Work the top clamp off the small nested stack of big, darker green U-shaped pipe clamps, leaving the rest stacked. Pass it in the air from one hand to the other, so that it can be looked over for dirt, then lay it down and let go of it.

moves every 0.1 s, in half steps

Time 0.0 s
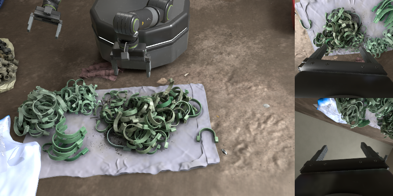C547 R373686526492529405592539504110e383647648 L476684451500600500401500516110e504655514

R500498500500500500460 L500498500500500500460
R500498496500504496460 L495502494496504502460
R499502489503510489460 L482506482489508506460
R499504480504514482500 L470510473482514509500
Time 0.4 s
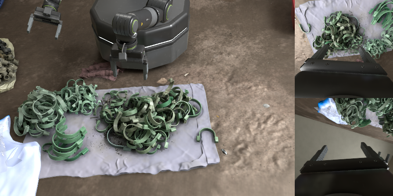C547 R372687524489531406594533500104e384649647 L473686449497600495402499520096e503655514

R499506476506518477500 L461512464480518513460
R500506473507520474460 L459514460478520514460
R500506473507520474460 L458512459475520513464
R500506473508520476460 L463510463479518511500
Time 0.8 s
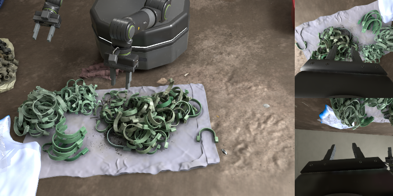C547 R372689518482538409598514487047e387655641 L464689440486597480407494535039e502654515

R500506473508520476472 L469508471482514509500
R501506472505522475500 L482504482488508506500
R501506472505522475500
R500506473507520474500 L500498500
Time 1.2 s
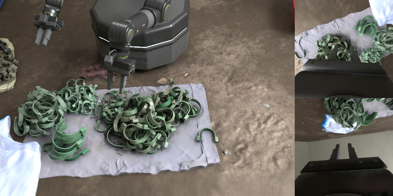C547 R372691512476547415596496471026e390663633 L461690437482595474409494541038e501654515

R500506473507520474500
R501506472507520474500
R501506472508520476500
R501508475506520477500
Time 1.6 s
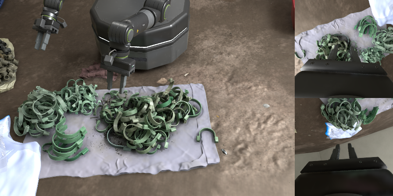C547 R372692506474556421588480456026e391668623 L461690437482595474409493540038e501654515

R501508475505520475500
R502506474507520474500
R504506473507522474500
R503506476506520477500
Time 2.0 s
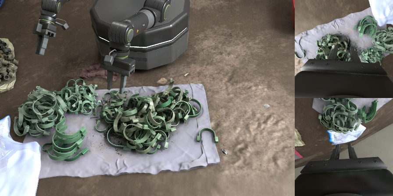C547 R373694500474565429574466442026e391672612 L461690437482595474409493540038e501654515

R501504479504514482500
R501500488503508489500
hold
R500498500
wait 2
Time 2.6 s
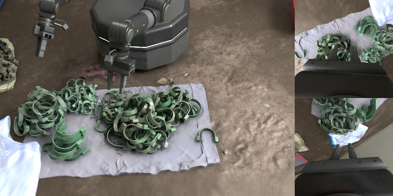C547 R373695498475568431568462437026e390673607 L461690437482595474409493540038e501654515

hold
hold
L501496502
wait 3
R501496502
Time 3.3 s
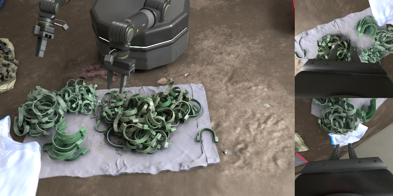C547 R373695498475568431568462437026e390673607 L461689437482595474409493540038e501655515

Re498506496 Le501504497
Re494512497 Le500510496
R502496499e489518492 L500496500e501514493
Re486520491 Le500516491
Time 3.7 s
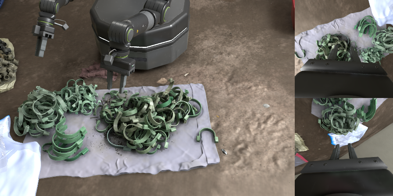C547 R373695498475568431568462437026e389675606 L461689437482595474409493540038e501657515

Re484524490 Le500520491
Re479526490 Le499524489
Re476530488 Le499526489
Re473530487 Le500528487
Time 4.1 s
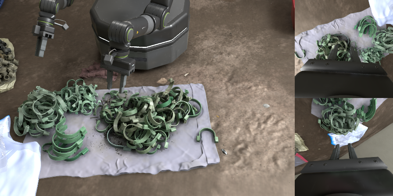C547 R373695498475568431568462437026e384681604 L461689437482595474409493540038e500662513

Re471530483 Le500528487
Re470530482 Le499526485
Re470528482 Le499526485
Re470526482 Le499526485
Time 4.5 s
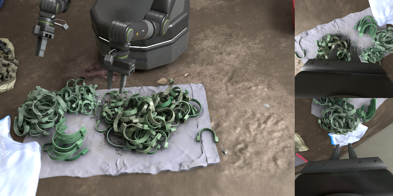C547 R373695498475568431568462437026e378688601 L461689437482595474409493540038e500668510

R500498500e469526480 Le499524485
Re469522480 Le499524485
Re472520481 Le500520487
Re478516484 L502498499e501516488
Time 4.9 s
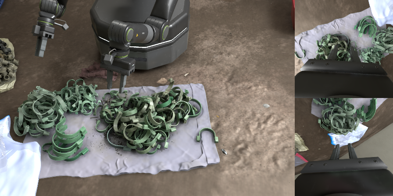C547 R373695498474568431568462437026e371693597 L461689437482595474409493540038e499674508

Re482512487 Le502514490
R500500500e488510490 L500500500e501510493
Re492508493 Le500508496
L501500502
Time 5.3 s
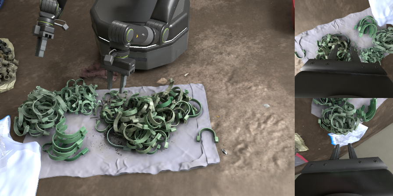C547 R373695498475568431568462437026e367694595 L461689437482595474409494540038e499676506

hold
hold
hold
R509500478503508492500
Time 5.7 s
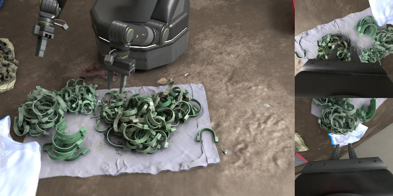C547 R373695497474569432567462437026e367694595 L461689437482595474409494540038e499676506

R518500452503514485500
R524502433505518479500
R528506424506520477500
R530508419506520477500
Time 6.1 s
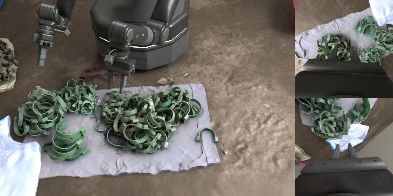C547 R378696482477575438551455427026e379701574 L461690437482595474409494540038e499676506

R530510419505520475500
R529514422505522475500
R529518422507522474500
R529520422507522474500
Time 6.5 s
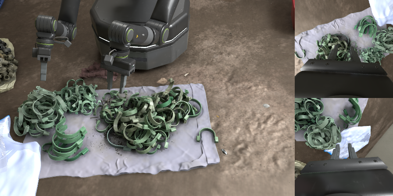C547 R385700464484582445528451418026e390700553 L461690437482595474409494540038e499676506

R530522424506520477500
R529524426506520477500
R528528424505522475500
R527532425505522475500
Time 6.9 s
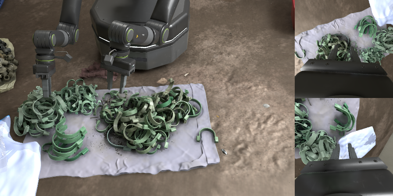C547 R391707447491587452505452412026e396694539 L461690437482595474409494540038e499676506

R528538427505520475500
R526542433503520476500
R525548435503522476500
R523556441505522475500
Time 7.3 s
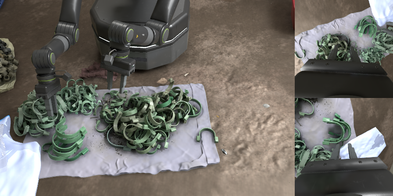C547 R397717431501590457482457411026e400686527 L461690437482595474409494540038e499676506

R518560448505522475500
R512558462505518479500
R507548478503514485500
R502528490500508491500
